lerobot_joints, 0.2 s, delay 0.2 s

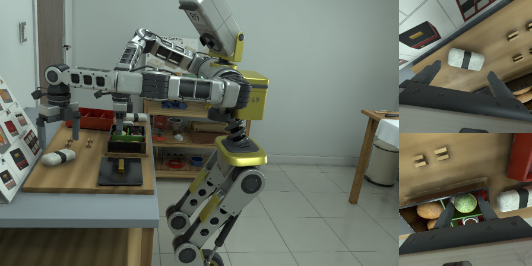R joints 111 5 -116 90 -67 67 78, 419 23 59, 0 0 -100, -6 -100 0, 56. L joints 97 23 -101 46 -80 89 -23, 604 225 92, 0 0 -100, -72 -69 0, 110. Torso joints 369. Base. Camera 439 1413 537, -22 -92 -32, -98 20 10
{"right_j1.pos": 111.0, "right_j2.pos": 5.3, "right_j3.pos": -116.4, "right_j4.pos": 90.1, "right_j5.pos": -67.4, "right_j6.pos": 67.1, "right_j7.pos": 78.5, "right_grip.pos": 51, "left_j1.pos": 96.9, "left_j2.pos": 22.7, "left_j3.pos": -100.6, "left_j4.pos": 46.0, "left_j5.pos": -79.6, "left_j6.pos": 88.7, "left_j7.pos": -23.3, "left_grip.pos": 100, "t1.pos": 369.3, "forward.pos": 0.0, "left.pos": 0.0, "turn_left.pos": 0.0}

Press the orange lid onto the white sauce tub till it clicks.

{"right_j1.pos": 114.1, "right_j2.pos": 7.2, "right_j3.pos": -113.9, "right_j4.pos": 89.8, "right_j5.pos": -64.6, "right_j6.pos": 71.1, "right_j7.pos": 77.2, "right_grip.pos": 55, "left_j1.pos": 96.9, "left_j2.pos": 22.6, "left_j3.pos": -100.6, "left_j4.pos": 46.0, "left_j5.pos": -79.6, "left_j6.pos": 88.7, "left_j7.pos": -23.3, "left_grip.pos": 100, "t1.pos": 369.3, "forward.pos": 0.0, "left.pos": 0.0, "turn_left.pos": 0.0}
